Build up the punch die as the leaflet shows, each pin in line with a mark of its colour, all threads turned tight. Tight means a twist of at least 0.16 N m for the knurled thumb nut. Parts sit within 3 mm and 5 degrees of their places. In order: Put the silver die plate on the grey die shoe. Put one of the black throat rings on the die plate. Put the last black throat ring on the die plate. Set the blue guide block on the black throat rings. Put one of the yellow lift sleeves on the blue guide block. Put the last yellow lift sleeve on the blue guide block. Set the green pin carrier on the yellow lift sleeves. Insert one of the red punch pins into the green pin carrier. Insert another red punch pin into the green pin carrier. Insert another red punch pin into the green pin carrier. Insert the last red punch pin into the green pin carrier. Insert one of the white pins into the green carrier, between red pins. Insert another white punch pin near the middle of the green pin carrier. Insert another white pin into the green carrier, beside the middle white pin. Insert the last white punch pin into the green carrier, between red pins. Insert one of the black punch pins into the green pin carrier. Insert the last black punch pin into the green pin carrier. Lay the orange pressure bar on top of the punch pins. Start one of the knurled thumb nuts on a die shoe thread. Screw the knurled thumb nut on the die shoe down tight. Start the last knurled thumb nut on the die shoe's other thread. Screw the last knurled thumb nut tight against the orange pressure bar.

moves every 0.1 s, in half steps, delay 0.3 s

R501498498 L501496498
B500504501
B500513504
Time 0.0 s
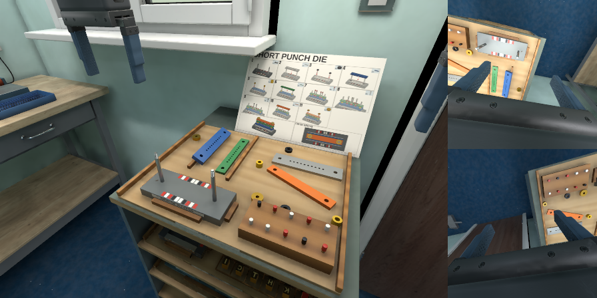C534 R571536303500600500411500545110e651502207 L450531353500600500411500546110e343474285

B500524507
B500535511
L488502501 B499543513
B499549515
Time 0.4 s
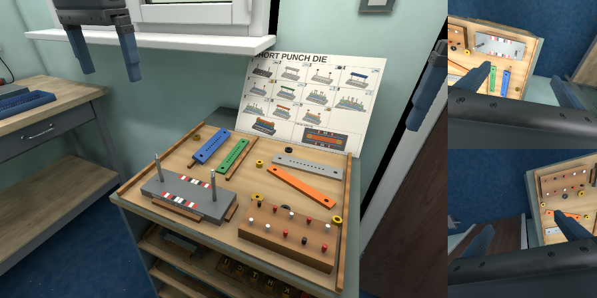C534 R568536305500600500411500545110e648502209 L447530354499600500411499545110e341474285

B499552516
B499550515
R505498495 B500546515
B500538512
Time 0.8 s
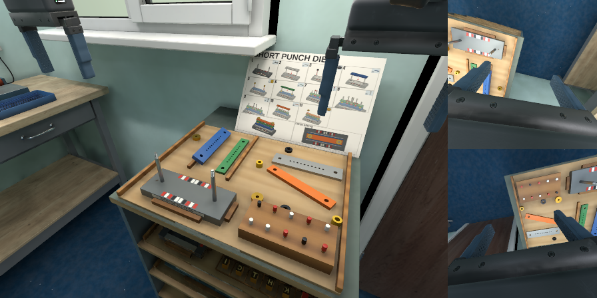C534 R543536318500600500409500541110e630502224 L420531362500600500409500541110e320475288

B500529509
B500517506
hold
hold
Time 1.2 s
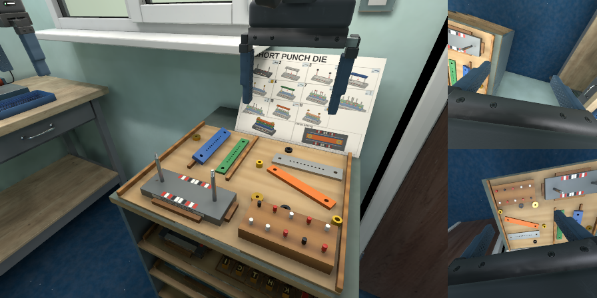C534 R521536329501600500407501537110e611502239 L396531368500600500407500537110e298474290

hold
hold
hold
hold
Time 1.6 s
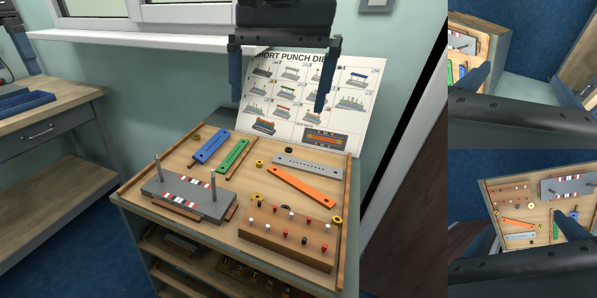C534 R519536330500600500407500537110e607503242 L393530368500600500407500537110e293474290

hold
hold
hold
hold
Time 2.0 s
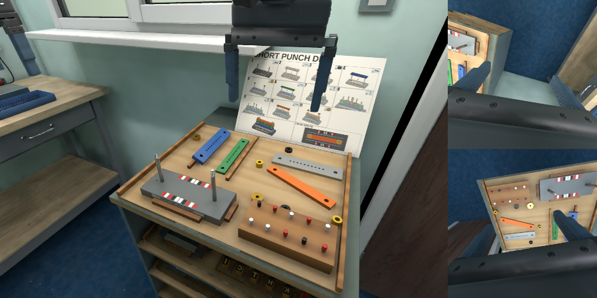C534 R517536330500600500407501537110e606502243 L392531369500600500407500537110e292475290

R507508509500508500460
R516520518500518500460
R525532528500528500460
R533540536500534500479
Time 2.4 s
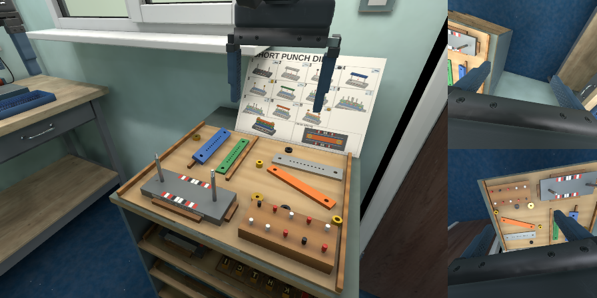C534 R518536330500600500407500537110e606502243 L393531369500600500407500537110e293474290

R533542536500536500500e500516515
R533542536502536499500e499512513
R532542539502536499500
R532542539500538500500
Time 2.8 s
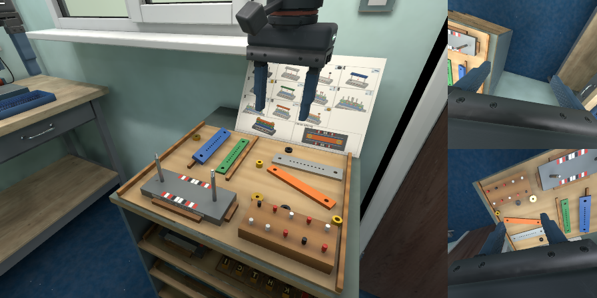C534 R524544338500600499418501557064e607505244 L393531369500600500407500537110e293474290

R532542539502538499500
R534544538502536499500
R534542538502536499500e495514520
R534542538500536500500
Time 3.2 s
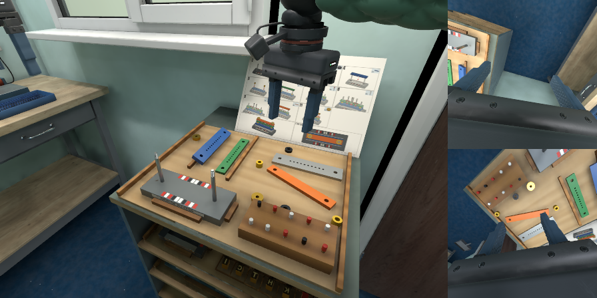C534 R530554347500600499437501578064e607508246 L393531369500600500407500537110e293474290

R531540537500536500500
R532542539502536499500
R534542540502536499500
R534542538500536500500
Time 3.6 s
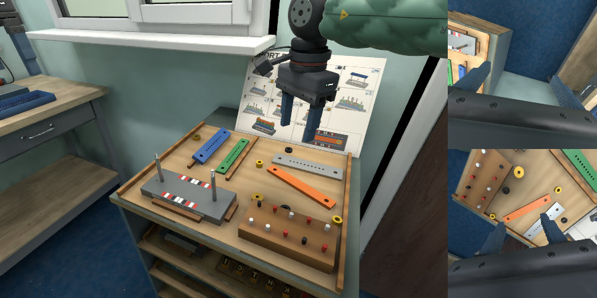C534 R537564356500600499460501592064e607510249 L393531369500600500407500537110e293474290

R532544539500538500500e488516530
R531542537502538499500
R531542537502536499500
R531544535502536499500
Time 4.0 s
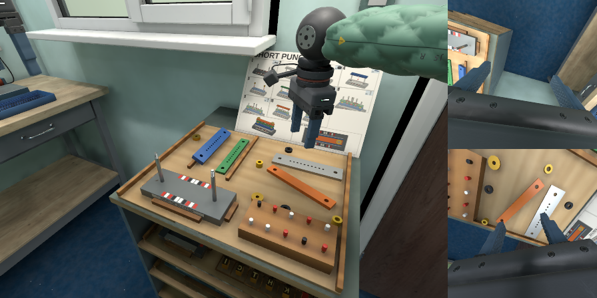C534 R545574365500600499488501599064e606515254 L393531369500600500407500537110e293474290

R528548534502536499500
R525550530502534499500
R524552524500534500500e488524530
R520552519500534500500e489524528
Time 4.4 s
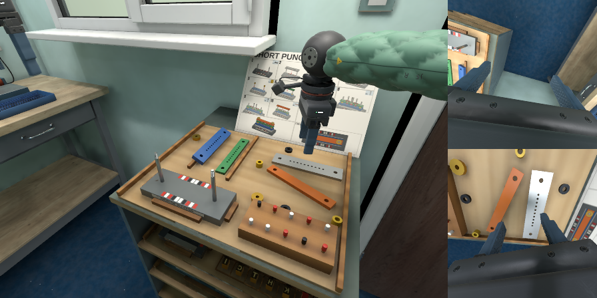C534 R551584374500600500516500599064e604518258 L393531369500600500407500537110e293475290

R512544511502526499500e492522523
R505534505502516499500
R501516498
R499504498500502500500
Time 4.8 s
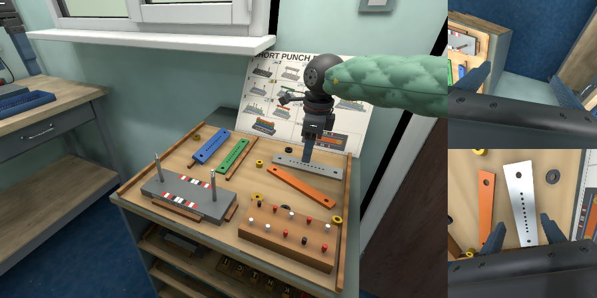C534 R556596379500600499541501591064e603522262 L393531369500600500407500537110e292475290

R499496498
hold
hold
hold
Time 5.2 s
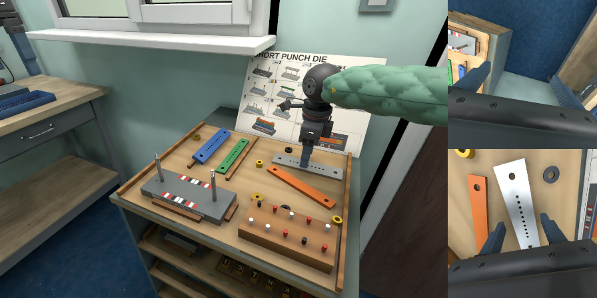C534 R556600380500600500545500589064e603524263 L393531369500600500407500537110e292475290

R501496496
R501494496
hold
R501496498
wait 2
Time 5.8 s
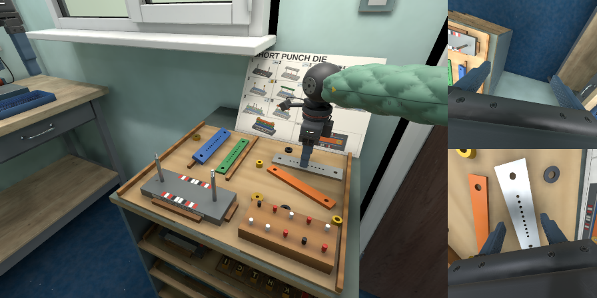C534 R556599379500600500545500589064e603524263 L393531369500600500407500537110e292474290

R500512500
R500526500
R500530500
R499524498
R499514496
hold
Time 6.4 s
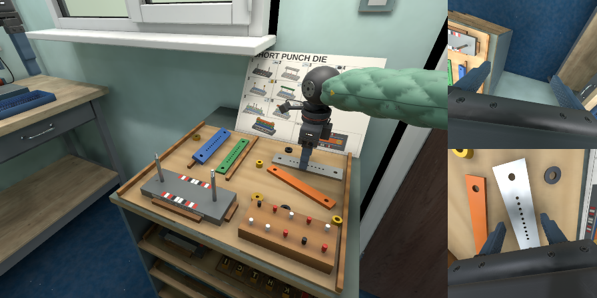C534 R556602380500600500545500589064e603525264 L393531369500600500407500537110e292475290

R501496498
hold
R501496498500500500473
hold
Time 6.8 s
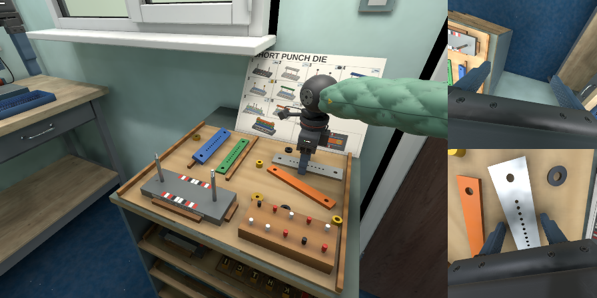C534 R555606380500600500545500589064e603527264 L393531369500600500407500537110e292475290

hold
hold
hold
hold
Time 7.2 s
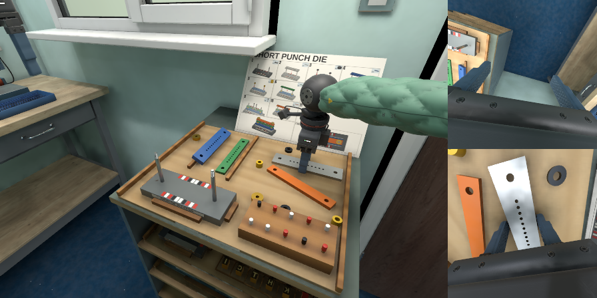C534 R556606380500600500545500589048e603527264 L393531369500600500407500537110e292474290

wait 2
R495470497
R486444494
R453434482e487468504
R423438470
R407448466500498500500
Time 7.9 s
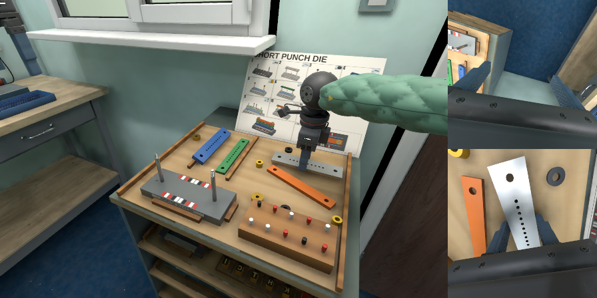C534 R555603380500600499545500589048e603526264 L393531369500600500407500537110e292475290

R403460465
R401464466e474478524
R400464464e470474525
R400462462e468474526
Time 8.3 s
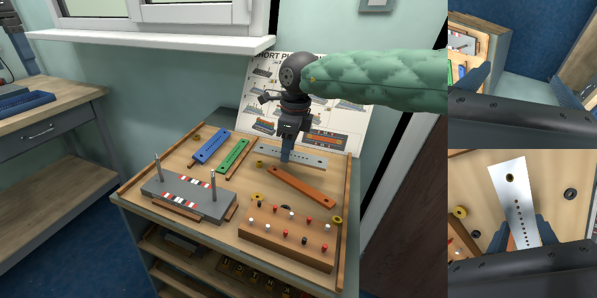C534 R538592374500600500545500590048e600519264 L392531368500600500407500537110e292475290

R402462463e465476529
R400462464e461476532
R400464464e459476532
R400464464e456476535
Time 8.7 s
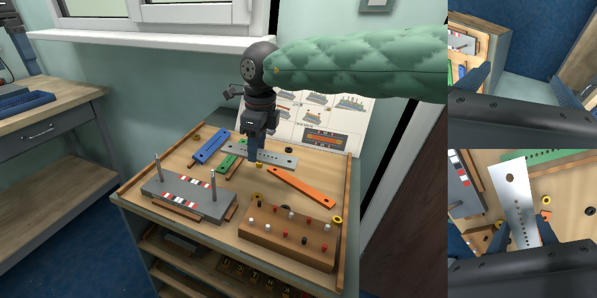C534 R515585366500600500545500589048e595512268 L393531369500600500407500537110e293475290

R401462466e452474536
R402462463e450474535
R407468466e448478536
R428482473e459488530
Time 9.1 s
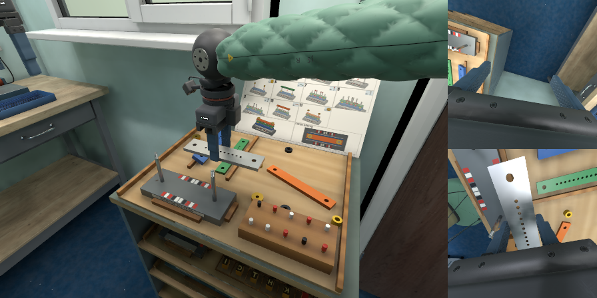C534 R493578359500600500545500589048e587505273 L393531369500600500407500537110e293474290

R453494482e472498525
R481500491e486506516
Re493506510
hold
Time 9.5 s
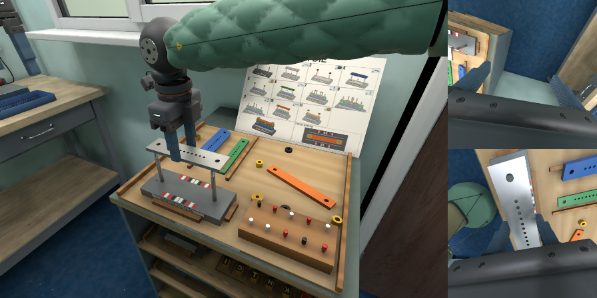C534 R475574353500600500545500590048e577499279 L392531369500600500407500537110e293474290

hold
R499506498
R499520498
R501530498
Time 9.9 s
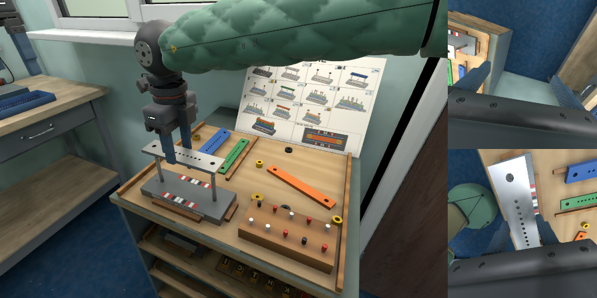C534 R474574352500600500545500589048e576499280 L393531369500600500407500537110e293474290

R503532497
R501540498
R501550498e495528520
R501562498e494532523
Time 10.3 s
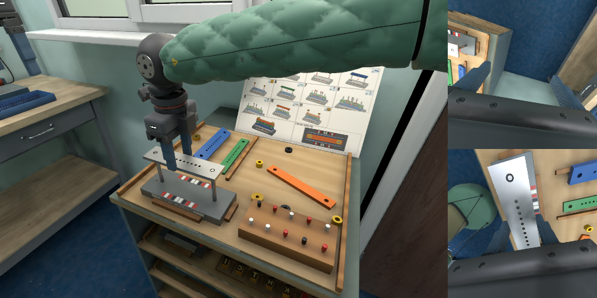C534 R473580352500600500545500590048e576501281 L392531369500600500407500537110e293474290

R501568498e494538524
R501552498e496534522
R501528498e496522516
R501508496
